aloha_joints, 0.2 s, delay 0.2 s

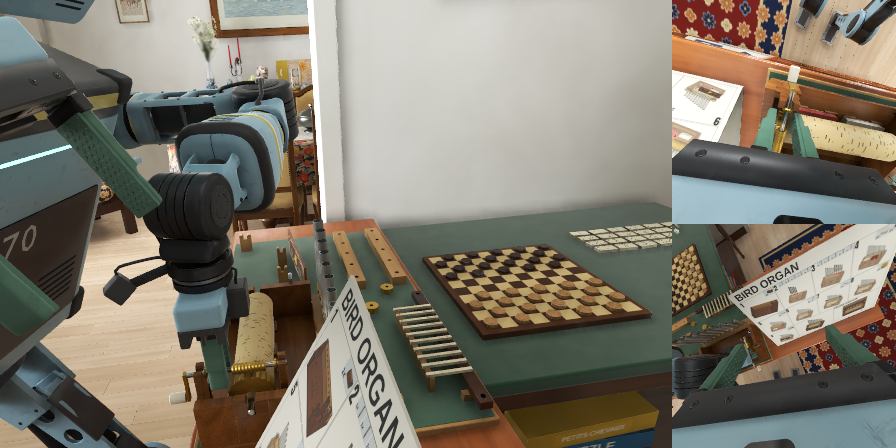R joints 130 74 -65 134 -83 95 -118, 402 -294 365, 49 11 -87, 3 -99 -11, 110. L joints 119 -3 -101 96 -89 79 -68, 375 -99 111, 1 0 -100, -21 98 0, 22. Torso joints 414. Base. Camera 561 -511 453, -8 93 -36, 100 7 -5
[2.070, -0.056, -1.755, 1.682, -1.550, 1.378, -1.195, 0.20, 2.275, 1.284, -1.141, 2.345, -1.446, 1.657, -2.052, 1.00, 0.414, 0.000, 0.000, 0.000]

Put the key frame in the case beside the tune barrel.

[2.136, 0.014, -1.691, 1.630, -1.489, 1.446, -1.321, 0.09, 2.275, 1.283, -1.141, 2.344, -1.446, 1.657, -2.052, 1.00, 0.414, 0.000, 0.000, 0.000]
